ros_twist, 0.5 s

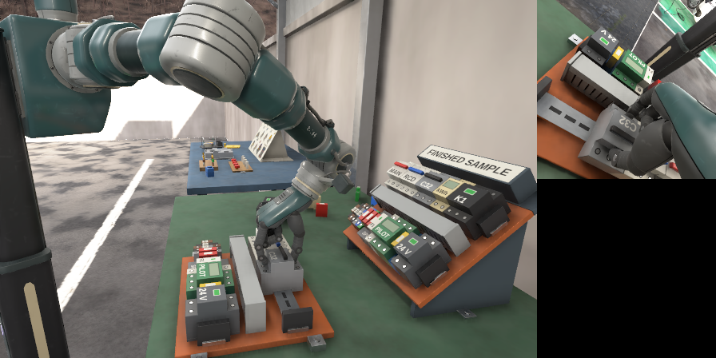R 238 -447 75, 0 0 -100, -82 57 0, 26, tips 15 17 124, 15 71 125, 7 45 63, -11 42 56, -22 41 51. Base. Camera -191 -825 390, 70 66 -27, 69 -73 0

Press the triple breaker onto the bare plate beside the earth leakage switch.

twist: {linear: {x: 0.004, y: 0.001, z: 0.025}, angular: {x: 0.00, y: 0.00, z: 0.00}}
gripper: {position: 0.010}
thumb: {thumb_x: -0.001, thumb_y: -0.002, thumb_z: 0.000}
index: {index_x: -0.001, index_y: -0.003, index_z: 0.000}
middle: {middle_x: 0.000, middle_y: 0.000, middle_z: 0.000}
ring: {ring_x: 0.000, ring_y: 0.000, ring_z: 0.000}
little: {little_x: -0.001, little_y: 0.004, little_z: -0.002}
cmd_vel: {linear: {x: 0.000, y: 0.000}, angular: {z: 0.000}}
